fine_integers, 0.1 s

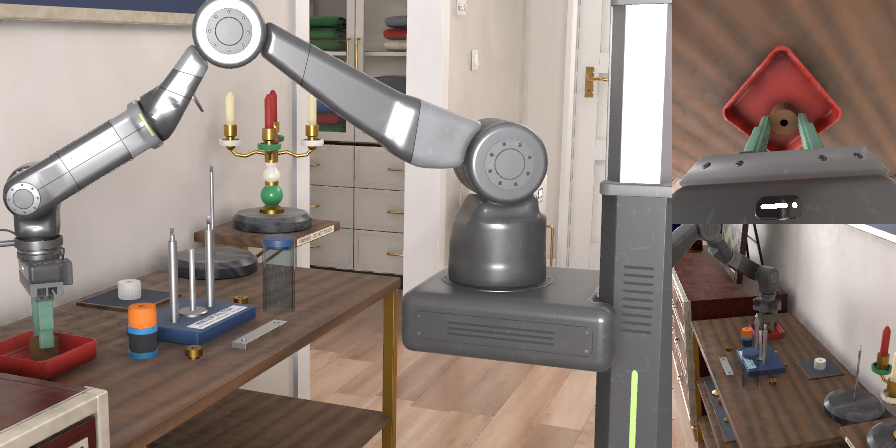R 693 291 43, 0 0 -100, 76 -65 0, 40. Base. Camera -297 1435 476, 40 -90 -18, -91 -41 0
69339,29133,4267,-28510,-13140,51,3966,0,0,0

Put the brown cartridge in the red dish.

69343,29170,3843,-28509,-13143,28,3377,-12,-10,0
